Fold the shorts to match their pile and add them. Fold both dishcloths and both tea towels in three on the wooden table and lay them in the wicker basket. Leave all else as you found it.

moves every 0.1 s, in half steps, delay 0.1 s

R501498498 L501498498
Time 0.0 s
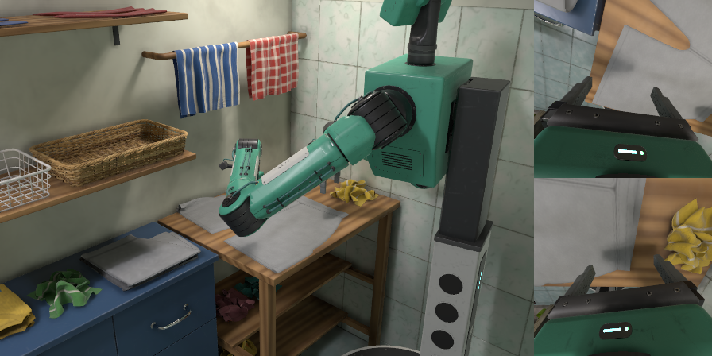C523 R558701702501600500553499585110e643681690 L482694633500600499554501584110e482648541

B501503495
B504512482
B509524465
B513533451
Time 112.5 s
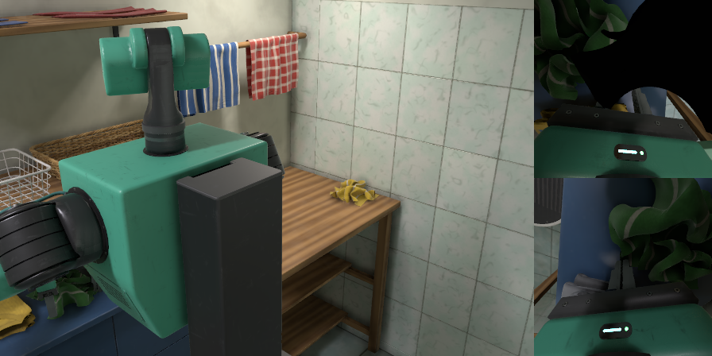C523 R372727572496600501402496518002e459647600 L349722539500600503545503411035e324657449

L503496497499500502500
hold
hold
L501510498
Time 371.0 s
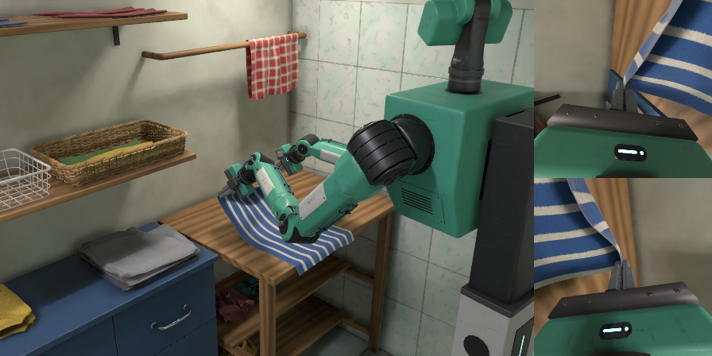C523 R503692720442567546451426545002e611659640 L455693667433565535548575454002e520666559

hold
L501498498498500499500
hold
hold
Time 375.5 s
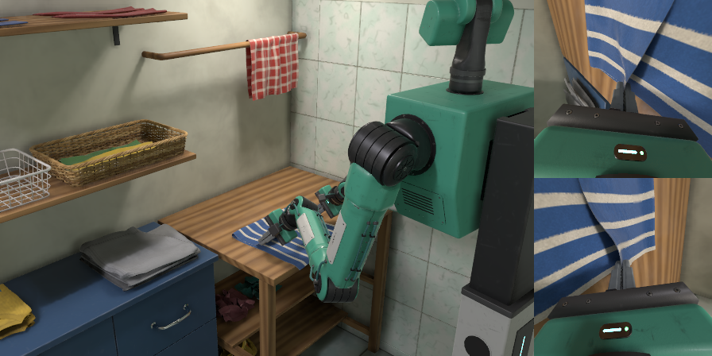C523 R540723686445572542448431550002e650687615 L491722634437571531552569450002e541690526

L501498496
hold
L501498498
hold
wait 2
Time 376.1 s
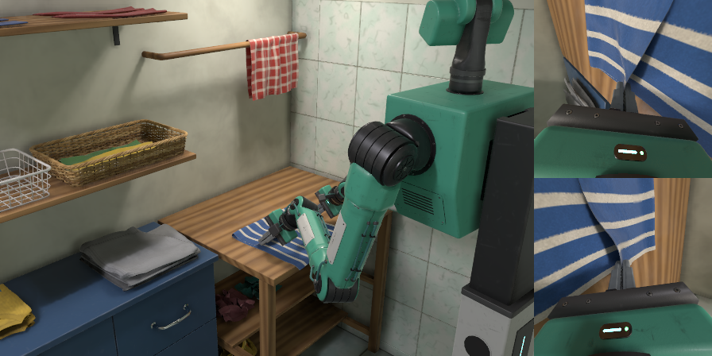C523 R540723686445572542448431550002e650687615 L492722634437571531552569450002e541690525

hold
R502498501501500498500 L497500497502500501500
R503498505503500500510 L493502497502498501510
R502496504503500500507 L493500497502498501507
R499494502500500500504 L497494500502500501504
R497492500 L499492502
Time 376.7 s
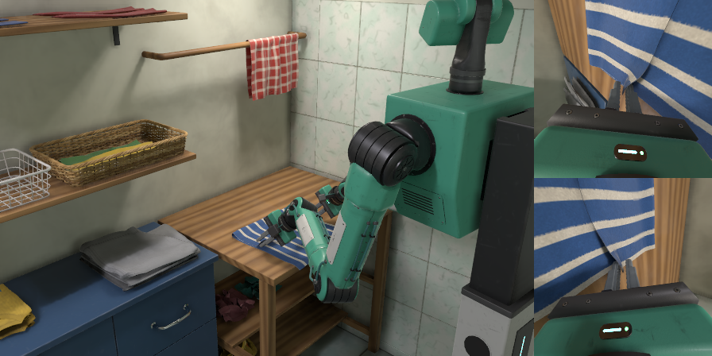C523 R540723687445572543448430549008e650687616 L490722634436570532552570451009e540690525

R500492500 L497492500
hold
hold
hold
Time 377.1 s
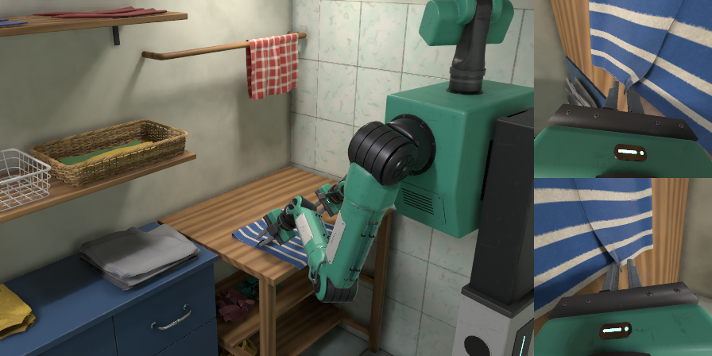C523 R540722687445572543448431549016e650686616 L490722634436570532552570451016e540690525

R506496492502500501500 L509496492
R513492487502500501503 L514494486502500501503
R518492481503500503500 L518492481
R520492478 L520492478502500501504
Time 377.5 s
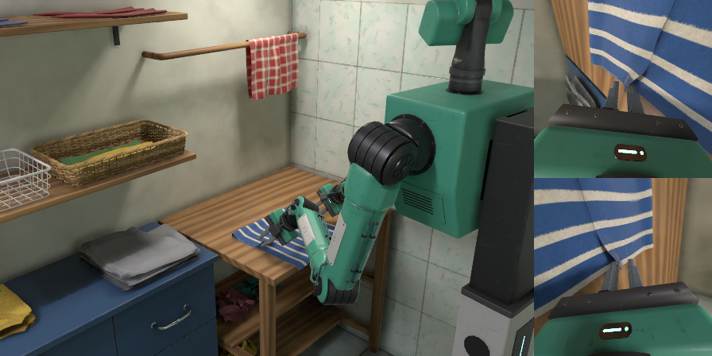C523 R542721685444571544448429548019e653687614 L492721632436569532552570451019e542691523

R524492476502502501500 L524492476502500501500
R527492476503502503506e526508475 L527494473503502503505
R534492471509500508500e537512461 L532492470509504505500
R539492465514502511505 L537492463515506510505
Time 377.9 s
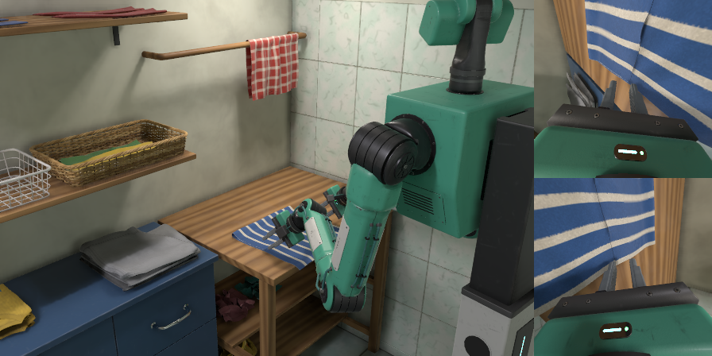C523 R548719679442567546451426546025e660689608 L498719626435567536549573453025e545692515

R548492456514504514500 L546492455518508512500
R553492450514504514505 L553492450520510511505
R558492447516502513500 L557492448518510509500
R560492448516504513505 L557492446517508511505
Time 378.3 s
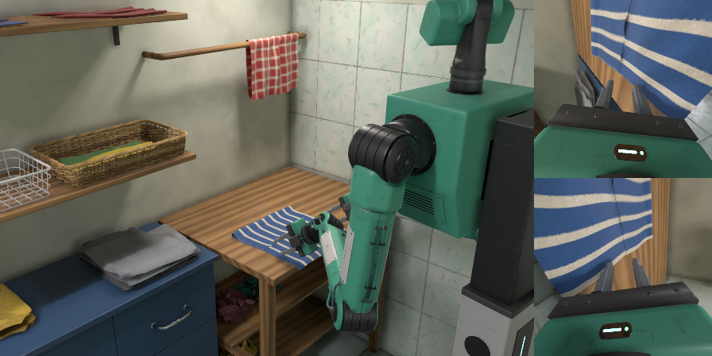C523 R560718669437556555460417538035e674691593 L510718616433556549540583461035e550694497

R559494450516504513500 L556492447518508512500
R553494453516504515505e544494407 L552494452520510511505
R544496458516502515500e530492409 L544496458520510511500
R538498466517502514505e517490416 L536498465518508512505
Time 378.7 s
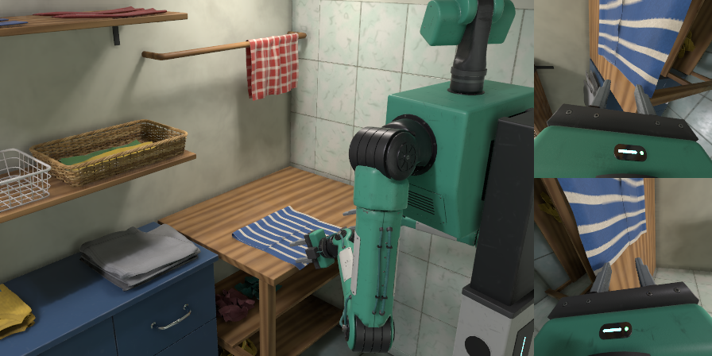C523 R571717659433542562470409529045e684690573 L521716605433542561531591471045e554692480

R529504474517502517500e503490420 L525504472517504517500
R522510479519502521505e489492422 L522510479519500521505
R519518482521502522500 L519518482521500522500
R518524484521500522505 L518524484521500522505
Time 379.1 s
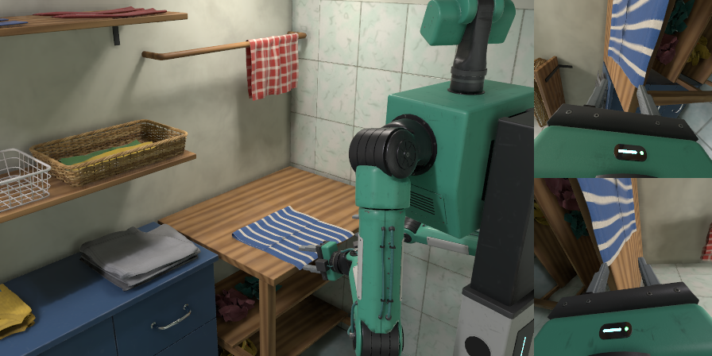C523 R577719654430523567483403516055e683688556 L526719600429523567517597484055e556690473

R513526487521500522500 L513526487521500522500
R508526491521500522500 L508526491521500522500
R504528495521500522500 L504528495519500521500
R500528500519500521500 L502528501519500521500
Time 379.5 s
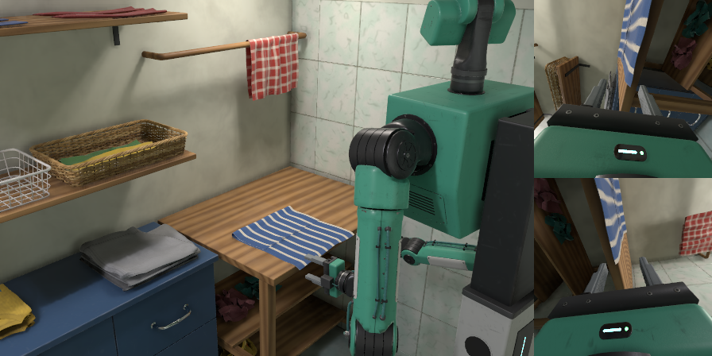C523 R579725652427500569500400500060e672688549 L528725598428501569501600500060e553691476

R496528502519500521500 L497528503519500521500
R495526503518500519500 L496526505518500519500
R497516503511502512500 L497516503
L500504500503500503500
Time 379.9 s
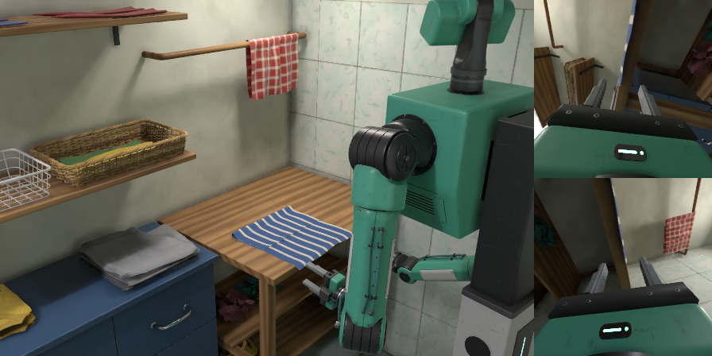C523 R578731653429483568512402488060e663691552 L528731599429483568488599512060e550693484

hold
hold
R493494505498498499500 L491496508
R486490511498498499497 L485492516497498500497
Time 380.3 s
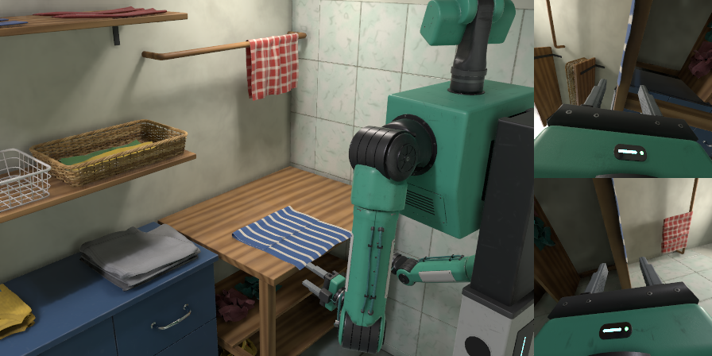C523 R577731653429483568512401488060e663691552 L527730600429483568488599512060e549693485

R484488513498500499500 L483490517496498499500
R486488511497500497497 L486490514497500497497
R489488507 L488488511
R492486507497498497492 L491488508498500499492
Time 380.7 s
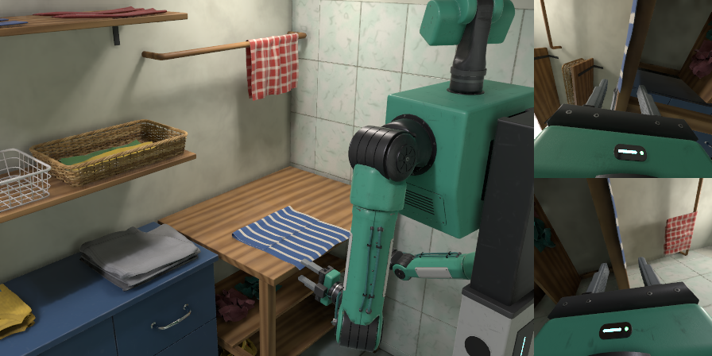C523 R574728656428485568511401490056e662691554 L524728603428485568489599510056e548693486

R495484503495500496500 L493486505497500497500
R497482503497500495492 L497482503495500496492
R497484500497500495500 L499484502494500495500
R499488502495500496490 L499488502497500495490
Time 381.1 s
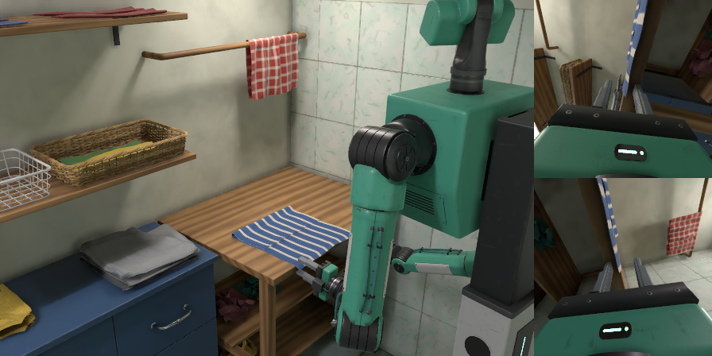C523 R573725657427490568507401493040e664691553 L523725605428490568492599506040e548693484

R499492502497500497500 L497492500498500496500
R499498502498500496490 L498498499497500497490
R500500500498500496500 L500500500495500496500
R500500500497500497494 L500500500497500497494
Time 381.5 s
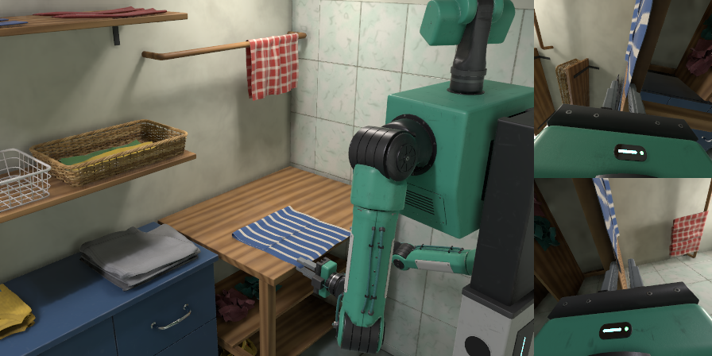C523 R572725657427494568504400495020e665691553 L522725605427494568495600504020e549692483

R500500500497500497500 L501500498498500499500
R500502500498500499495 L501502498498500499495
R501504498498500499500 L500504500498500496500
R501504498498500499492 L500504500500500497492
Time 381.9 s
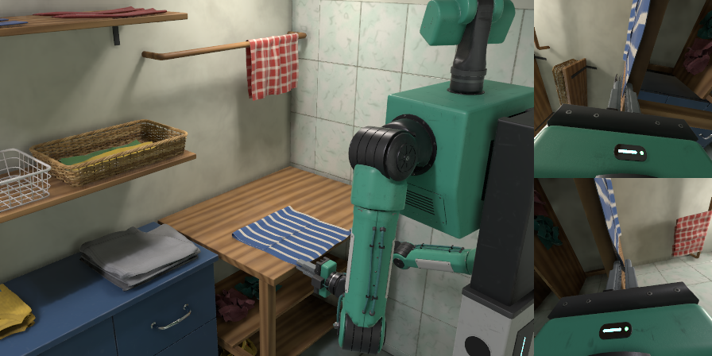C523 R572725657427496568503400497008e666691554 L522726605427496569497600502008e549692483

R501504498 L501504498
R500504500 L501504498
R500502500
hold
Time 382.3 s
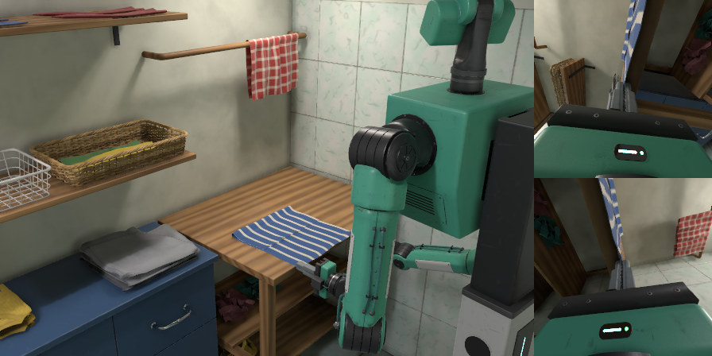C523 R572727657427496568503400498002e665691554 L522727605427496569497600502002e549692483

L501500498
hold
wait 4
R513494487497500497500 L512494489497500497500
R524492476497500495500 L523492478494500495500
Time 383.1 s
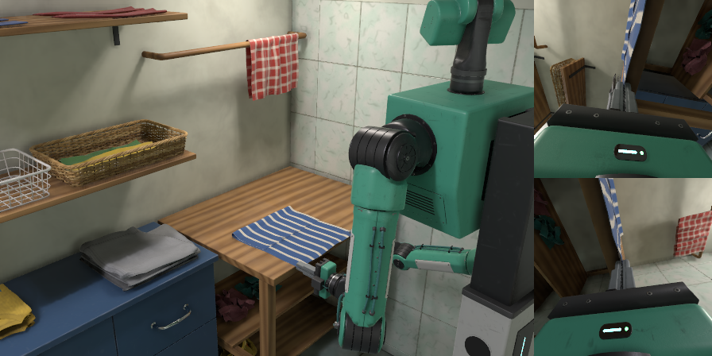C523 R573726657427498569502400499002e667691553 L523726604427498569498600502002e550692482

R530490470497500495500 L530490473494500495500
R528490471495500496500 L530490473495500496500
R529494474495500496500 L527492473498500496500
R529496474497500497500 L529494474498500496500
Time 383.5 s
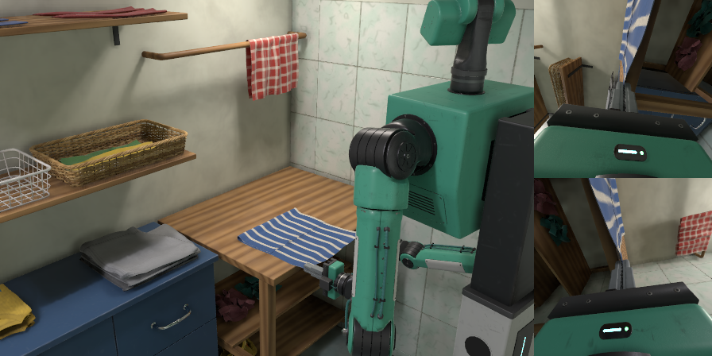C523 R579725651427503569498400502002e674688547 L529725598427503569502600498002e554691475

R527494473497500497500 L530494473497500497500
R527494473498500496500 L530492473497500497500
R530494473498500496500 L530494473497500497500
R530494473497500497500 L527494473497500497500
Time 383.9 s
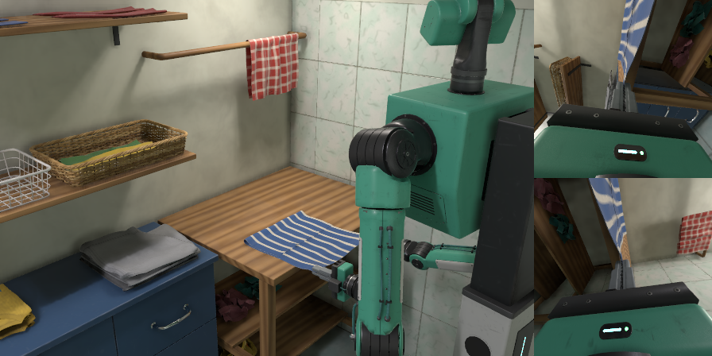C523 R585724645427506568496400504002e680684542 L535724593427506569504600495002e557689470

R528494471497500497500 L527494473497500497500
R527496473497500497500 L529496474498500496500
R529496474497500497500 L530496473498500496500
R530496473498500496500 L528496471497500497500
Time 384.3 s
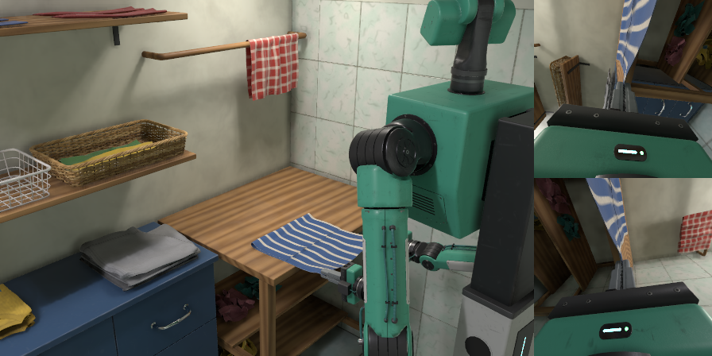C523 R592723639427509568494400507002e686680537 L541723587428510568507600493002e560687464

R530496473498500496500 L528498471497500497500
R530498473495500496500 L529498474497500497500
R529498474 L529498474495500496500
R526498475497500497500 L526498475
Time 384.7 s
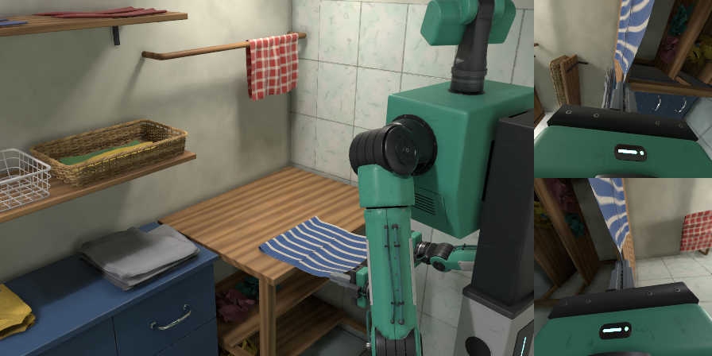C523 R598722633428513568491401509002e692675532 L548722581428513568509599490002e564685459

R515498484 L517498483
hold
L500500500498500499500
hold
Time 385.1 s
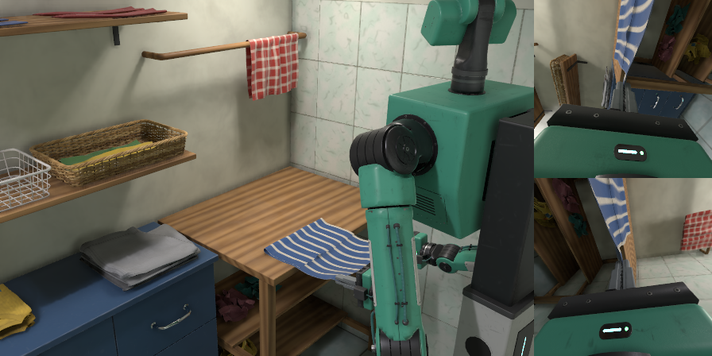C523 R600722631428514568490401510002e693674530 L550722578428514568510599490002e565684457

R500500500
L500500500
hold
L499500502
R499502502 L499502502
hold
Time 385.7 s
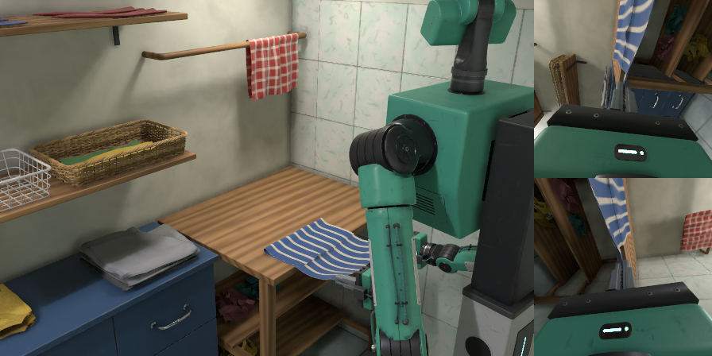C523 R600722631428514568490401510002e693674530 L550722579428514568510599490002e565684458

hold
hold
R497486503497500495500 L496486505498500496500
R493474505493500492500 L492474507493500492500
R491470508492500491500 L491470508492500491500
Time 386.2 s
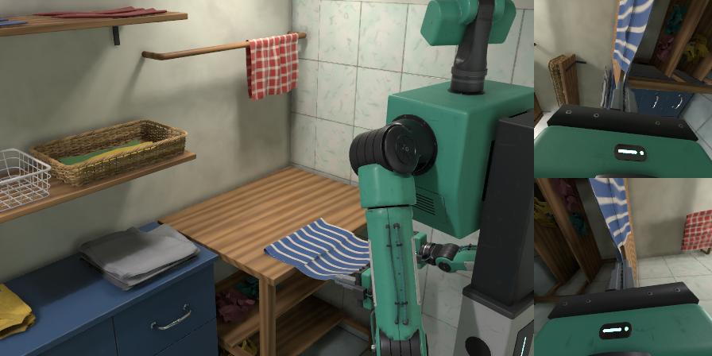C523 R599720631428517568488401512002e695674532 L549720579428517568512599488002e566684457

R490470510492500491500 L491470508495500491500
R488470511493500492500 L488470508495498491500
R488472511493500492500 L487472510493500492500
R487472510492500491500 L488472511493500492500
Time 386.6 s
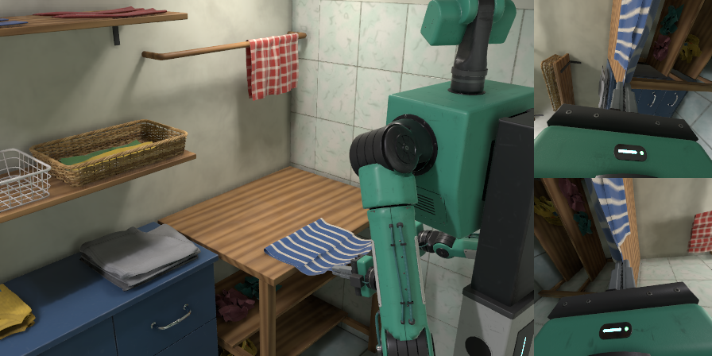C523 R597714634430525567482403517002e701674537 L547714581430525566519597483002e568683456

R486472511492500491500 L487472513492500491500
R484474513490500490500 L484472513490500490500
R484474513489500488500 L484472513489500488500
R483472515487500487500e509516556 L483472515487500487500
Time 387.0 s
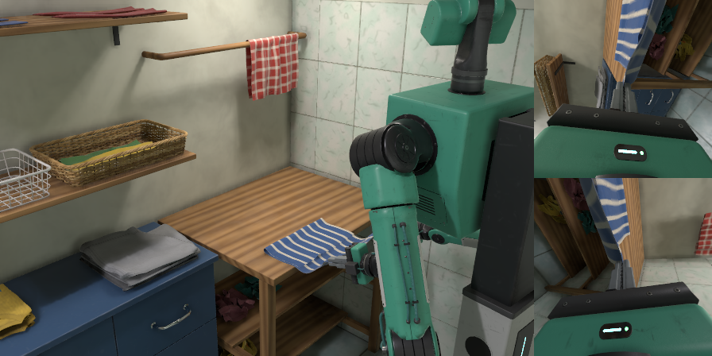C523 R594708636432535565474406524002e705676548 L544708584432535565525594476002e571684458

R482470516487500487500 L482472516489500486500
R480472515489500486500 L480474515489500486500
R479476516489500486500 L477474515487500487500
R478478518487500487500 L478476518487500487500
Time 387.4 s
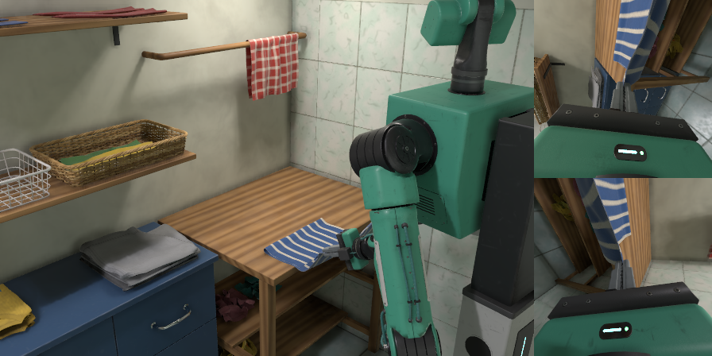C523 R590702640437547561465412532002e703681560 L540703588436548561535588468002e571686464

R478480518486498486500 L479480519489500486500
R478482518485498483500 L478484518487500484500
R476486520485500483500 L476486520485500483500
R475486521483500483500 L475486521484500482500
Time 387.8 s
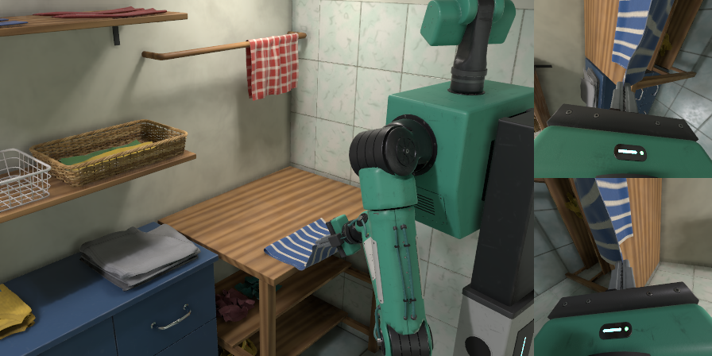C523 R585699644442561555456420541002e695686575 L535699592442560555544580459002e569690474

R474486523483500483500 L475486521484500482500
R474488523484500482500 L474488523483500483500
R474490520484500482500 L474488523483500483500
R474492520484500482500 L475490521484500482500
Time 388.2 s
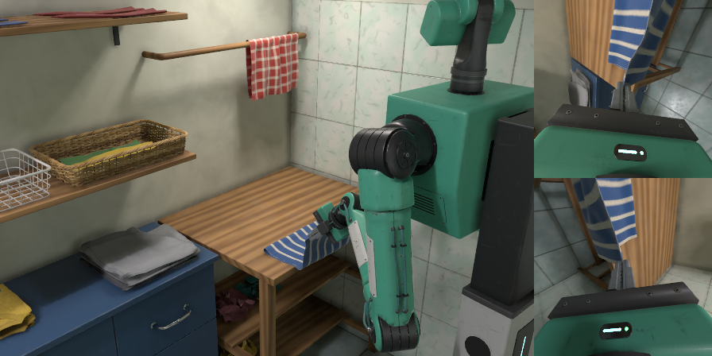C523 R579696650451574547446433551002e682690589 L529696598451574547554568449002e566693490

R475494521484500482500e427508549 L476494520484500482500
R476498520484500482500 L476500520484500482500
R476502520485500483500 L476504520485498483500
R476508520484500485500 L479508519485500483500
